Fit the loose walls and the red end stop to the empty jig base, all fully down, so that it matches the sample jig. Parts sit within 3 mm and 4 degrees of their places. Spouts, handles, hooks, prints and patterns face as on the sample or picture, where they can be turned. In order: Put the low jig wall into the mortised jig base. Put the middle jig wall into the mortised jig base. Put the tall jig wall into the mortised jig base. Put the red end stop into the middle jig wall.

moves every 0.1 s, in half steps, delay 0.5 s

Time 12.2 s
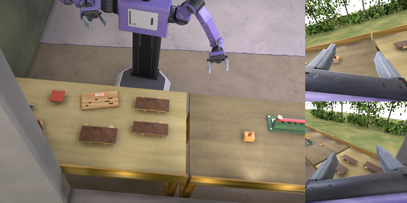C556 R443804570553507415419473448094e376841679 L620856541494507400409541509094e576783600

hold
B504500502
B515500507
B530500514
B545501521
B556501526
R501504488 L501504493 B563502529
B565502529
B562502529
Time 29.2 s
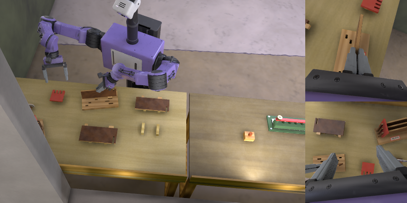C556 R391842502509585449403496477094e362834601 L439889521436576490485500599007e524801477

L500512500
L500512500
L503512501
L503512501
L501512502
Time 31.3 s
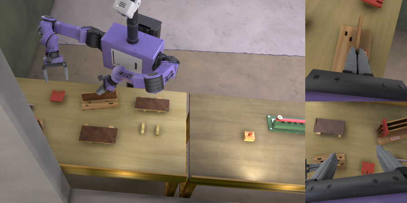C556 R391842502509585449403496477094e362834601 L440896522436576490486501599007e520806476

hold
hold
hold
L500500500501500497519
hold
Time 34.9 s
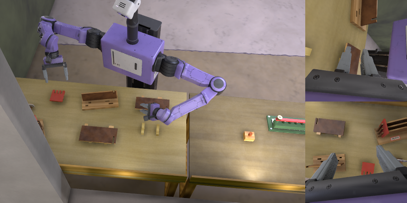C556 R391842502509585449403496477094e362834601 L509895497437549561501423564026e613849508

hold
hold
L500506500
L500512500
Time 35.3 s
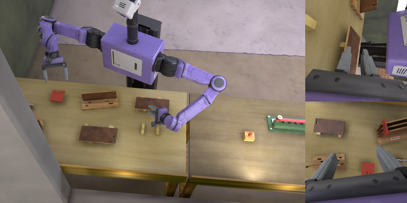C556 R391842502509585449403496477094e362834601 L520900498440539570504414550026e613849510

L500524500
L500534500
L501538502502500499500
L501536506
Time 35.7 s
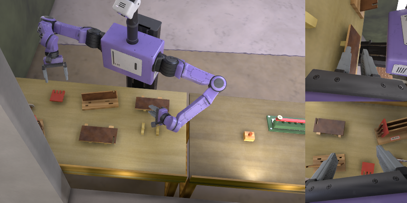C556 R391842502509585449403496477094e362834601 L520900498441539570503414550026e613849510

L501526513
L500516520
L502508523
L501506526
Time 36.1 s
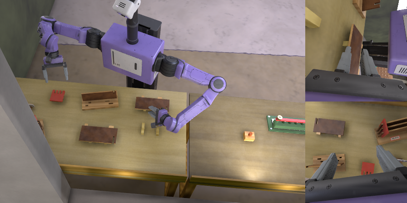C556 R391842502509585449403496477094e362834601 L520904498441539571503414550026e612848507

L501504522
L501504515
hold
hold
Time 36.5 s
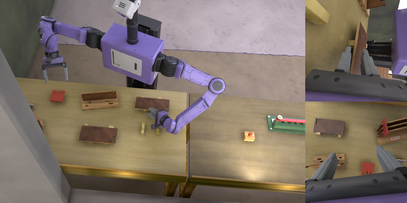C556 R391842502509585449403496477094e362834601 L520908500441538571503413550026e612848506

hold
L500500500500500500474
hold
hold
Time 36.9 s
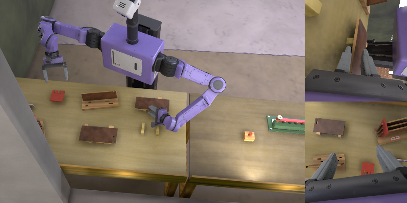C556 R391842502509585449403496477094e362834601 L520909504441538571503413550026e613849509

L500502500498500501500
hold
hold
L500494500
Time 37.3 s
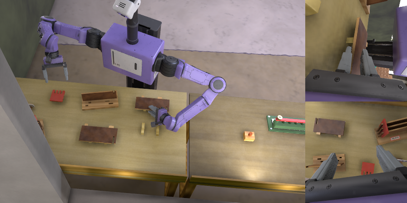C556 R391842502509585449403496477094e362834601 L520909504441538571503413550014e613849509

L500478500
L494448496492500502500
L482426491489500501500
L458414476480498500500
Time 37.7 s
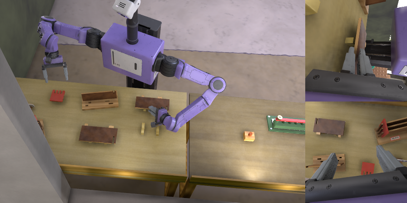C556 R391842502509585449403496477094e362834601 L520908504441537572503412548012e613849509

L434416463471496500500
L412428453467494500500
L398440446462492500500
L387454447461492501500
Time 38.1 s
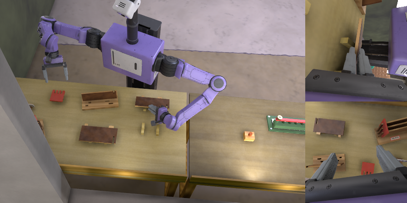C556 R391842502509585449403496477094e362834601 L520903504441537572503412548009e613849511

L380460452460492499500
L375468464460492499500
L370474473458490500500e420428405
L370478486459490502500
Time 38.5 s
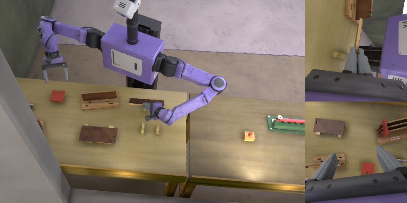C556 R391842502509585449403496477094e362834600 L507889497440550562501423564007e611847505

L369482498459490502500
L369486513458492500500
L371490525456492501500
L376496541456492501500
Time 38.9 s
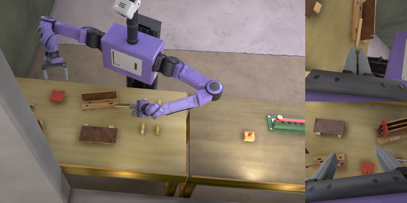C556 R391842502509585449403496477094e362834600 L486883490438564545497441580007e600834487

L383500557456492501500
L397508573458494500500
L412512586460494499500e319402538
L431518594464494499500e340444535
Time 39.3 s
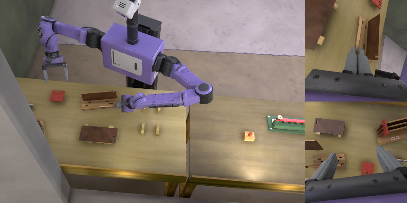C556 R391842502509585449403496477094e362834600 L464881490437574525492462592007e580820474

L450518596470494501500e362474531
L470516578479496503500e398486528
L486510555488498503500
L496504529
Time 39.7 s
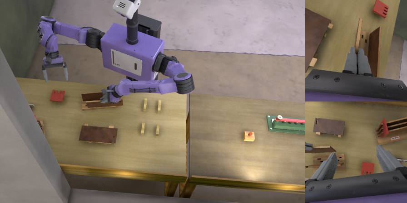C556 R391842502509585449403496477094e362834600 L447881499437577505489484598007e557802474

hold
L502500504
hold
hold
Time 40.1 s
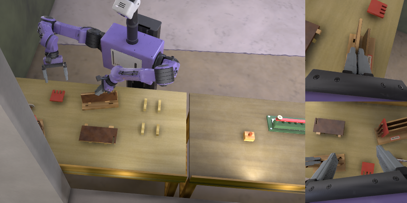C556 R391842502509585449403496477094e362834600 L439884514437577490485501599007e532794480

L500500500
L500504500
L500506500
L500510500499500498500
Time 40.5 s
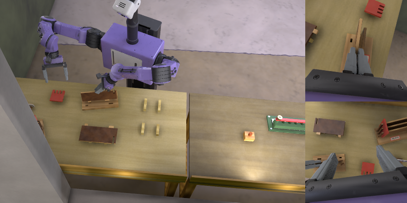C556 R391842502509585449403496477094e362834601 L439885516436577490485501599007e528794481

L500510500
L500512500
L500512500
L500512500
L500512500
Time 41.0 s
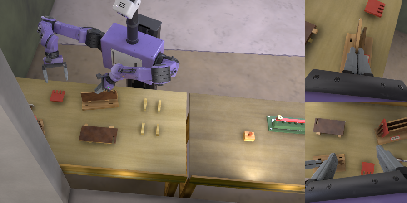C556 R391842502509585449403496477094e362834601 L439886516437577490485501599007e528794481

L501512502
L500516500
L502516499
L502518499
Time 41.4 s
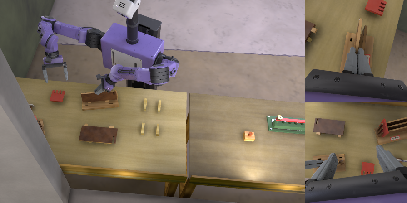C556 R391842502509585449403496477094e362834601 L438888516437577489485502599007e526795481

L502518499
L502522499
L500522500
L502524499
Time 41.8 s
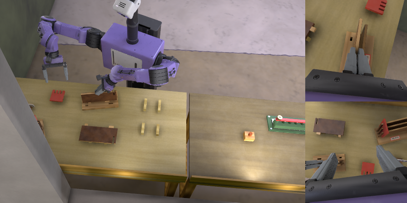C556 R391842502509585449403496477094e362834601 L438890516437577489485502599007e525796480

L502522499
L502522499
L502520499
L502514499
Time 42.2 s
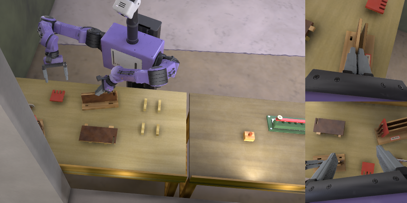C556 R391842502509585449403496477094e362834601 L438891516437577489485502599007e524797480

L502510499
L502506499
L502504499
hold
hold
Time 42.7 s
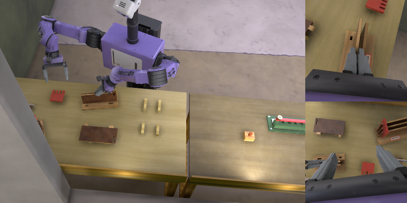C556 R391842502509585449403496477094e362834601 L438892516437576489485502599007e524798479

hold
L502502499
L502502499501500497519
hold
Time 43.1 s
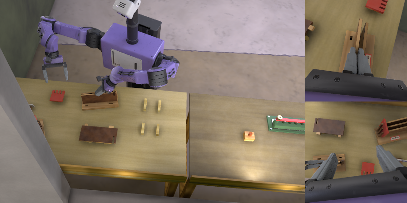C556 R391842502509585449403496477094e362834601 L438892516437577489485502599007e524798479

hold
L500500500
hold
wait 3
L502494499
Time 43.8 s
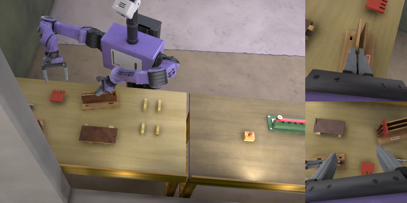C556 R391842502509585449403496477094e362834601 L438892516437577490485501599007e524798479

L501486497
L501468488501500502500
L500458476503502501500
L502460448512502503500e571488491
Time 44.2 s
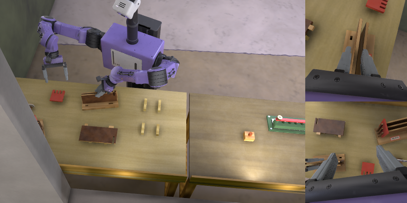C556 R391842502509585449403496477094e362834601 L438892516437577490485501599026e524798479

L503470421523504502500e585504480
L503488403532504503500
L503500397539504504500
L501508398540504505500e576578446
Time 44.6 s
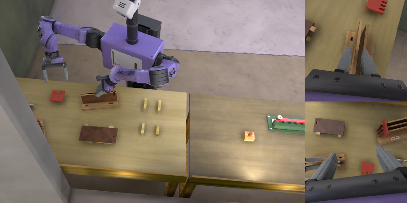C556 R391842502509585449403496477094e362834601 L438887515437577490486501599026e528796480

L501510398543504506500e585622431
L503514397543506506500e582660430
L505518394545506506500
L507520393545506507500
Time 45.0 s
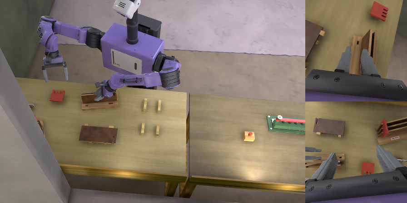C556 R391842502509585449403496477094e362834601 L439884503436577501488488599026e539796477

L505522394547506507500
L505524394547508507500
L503524393545508507500
L503526393546506509500
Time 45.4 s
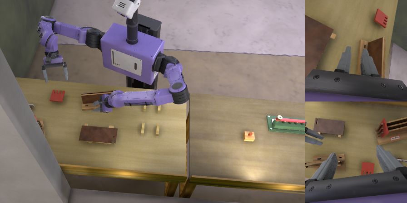C556 R391842502509585449403496477094e362834601 L439886485434572522490463593026e552813467

L502530391545506507500
L503536397545504506500
L501540404542504505500
L501538427536504505500
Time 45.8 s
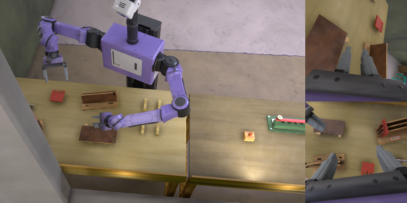C556 R391842502509585449403496477094e362834601 L440890464433559545496436577026e556840462

L501532451524502504500
L502520475514502502500
hold
hold
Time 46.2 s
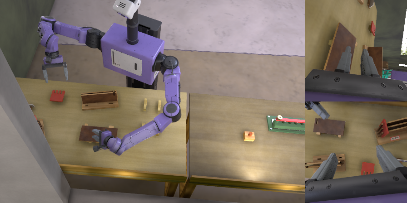C556 R391842502509585449403496477094e362834600 L441895449433544560501420560026e547849462

hold
L500502500
L500506500
L500512500
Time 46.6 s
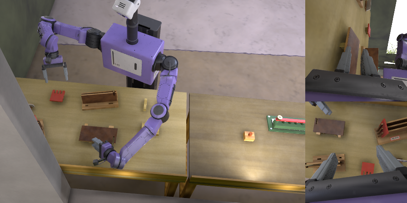C556 R391842502509585449403496477094e362834600 L441900440433532567504412547026e530857464

L500524500500498500500
L500534500
L501538502
L501534506
L501526513
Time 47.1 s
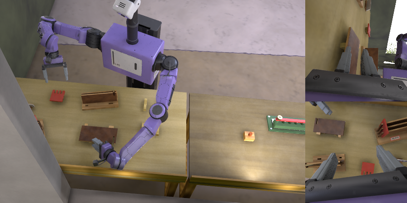C556 R391842502509585449403496477094e362834600 L441900440433533567503412547026e530858465

L501516522
L503514525500500500500
L502510523
L501504517
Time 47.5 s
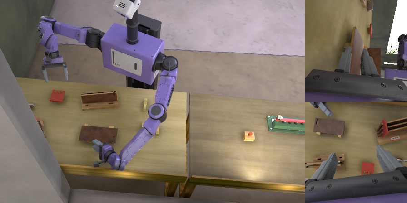C556 R391842502509585449403496477094e362834600 L441906440432532566503412547026e528861466

L501500515
hold
hold
hold
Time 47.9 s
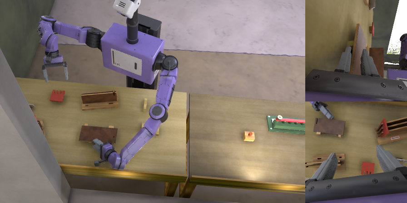C556 R391842502509585449403496477094e362834601 L441908443432533566503412547026e531862465

L502502499500500500474
hold
L501500502
L501504502497500499500
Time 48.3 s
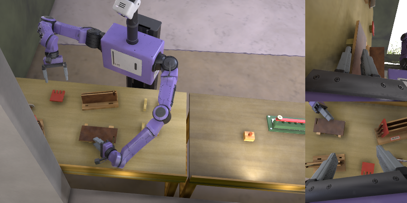C556 R391842502509585449403496477094e362834600 L441909446432533566503412547026e535861465

hold
hold
hold
L500496500
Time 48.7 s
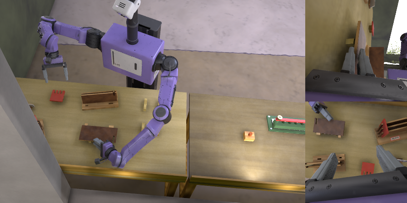C556 R391842502509585449403496477094e362834600 L441908446432532566503411546012e535861465

L500480500
L499450503491500500500
L501422506487500500500
L502406519475496498500
L504402531466494498500e584420485
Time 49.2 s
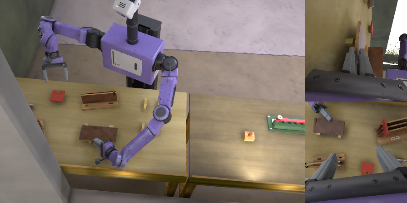C556 R391842502509585449403496477094e362834600 L441908446432531566503411545012e535861465

L505412553460494499500
L506424570457494498500
L504444584455494499500
L501458592455494499500
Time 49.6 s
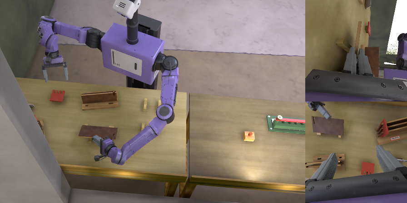C556 R391842502509585449403496477094e362834601 L441897447432535564502413550008e542855462

L501472597455494499500
L500480599455492499500
L498486600455492499500
L497490601457494498500
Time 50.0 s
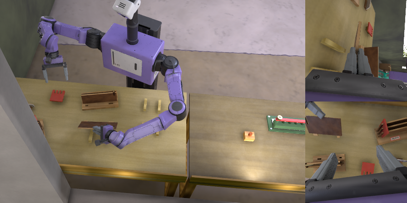C556 R391842502509585449403496477094e362834600 L442884457430551550499429570007e557842462

L496494595462494498500
L494496587464494499500
L497500579468494497500e440370546
L498502576470496497500e441404539
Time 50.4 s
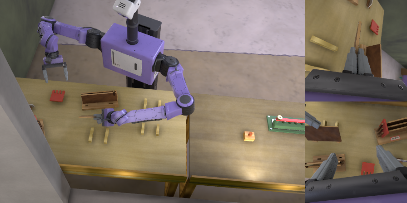C556 R391842502509585449403496477094e362834600 L442880474428563530494451587007e563830465

L499504573471496498500
L495506573471494498500
L491508579467494500500
L489506580470494501500
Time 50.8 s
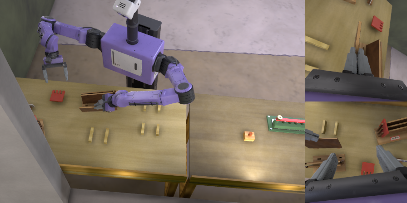C556 R391842502509585449403496477094e362834600 L441880489428568513491472596007e556808470

L492504568475496503500
L495502546486498502500
L499500522
L502500508498500501500
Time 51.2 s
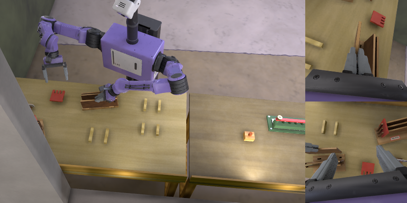C556 R391842502509585449403496477094e362834601 L440881502429571498487490599007e547802473

hold
hold
hold
L500500500
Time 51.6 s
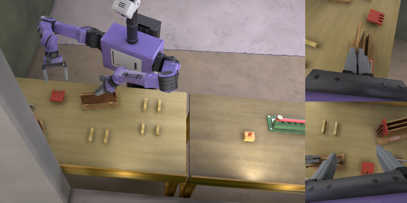C556 R391842502509585449403496477094e362834601 L439882511429569488486502599007e536800475

L500504500
L502508499
L500512500
L500514500
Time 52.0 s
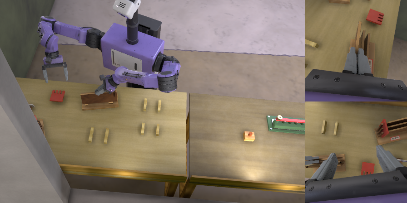C556 R391842502509585449403496477094e362834601 L439882511429569488486502599007e536800475

L500514500
L500514500
L502512499
L502514499
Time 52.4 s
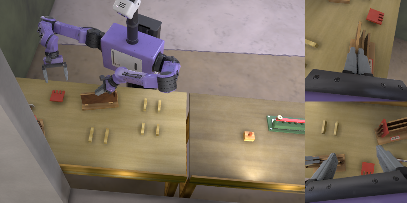C556 R391842502509585449403496477094e362834601 L439883511429569488486502599007e535801474

L500514500
L500516500
L500518500
L502520499
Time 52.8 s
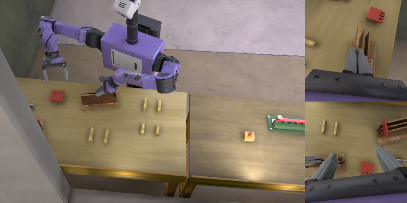C556 R391842502509585449403496477094e362834601 L439885511429569488486502599007e534802473

L501522497
L501522497
L501522497
hold
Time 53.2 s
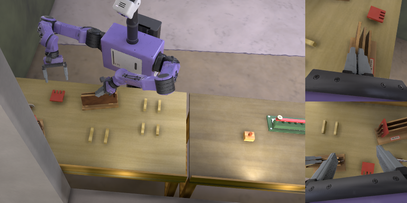C556 R391842502509585449403496477094e362834601 L439887511428569488486502599008e533804473

L502516499
L502512499
L502506499
L502504499
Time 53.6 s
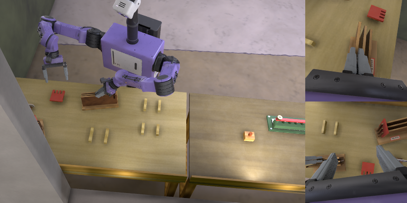C556 R391842502509585449403496477094e362834601 L439888511428568489486502599007e533805472

hold
L502502499
hold
hold
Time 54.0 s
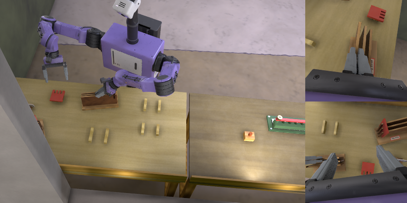C556 R391842502509585449403496477094e362834601 L439888511428568488486502599007e533806472

hold
L502500499499500498519
hold
hold
L500500500
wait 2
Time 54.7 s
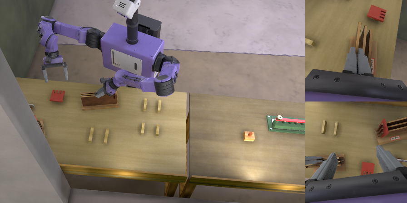C556 R391842502509585449403496477094e362834601 L439888511428568489486501599007e533805472

R496506500504500500500 L500494500
R492514502510502502500 L500482500
R481532502521504501500 L499460498
R473548504529506502500 L498436492e538454524
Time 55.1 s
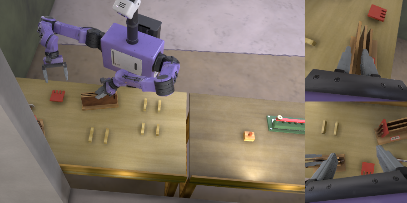C556 R391842502509585449403496477094e362834601 L439888511429569488486502599026e533805472

R465564505538508502500 L500410480
R464572508541510503500 L504392465500500500540
R465576510543512502500 L511382453500500500540
R468576513544512504500e494504459 L521380446500500500540
R471576514544510504500e496500458 L539384446502500499528
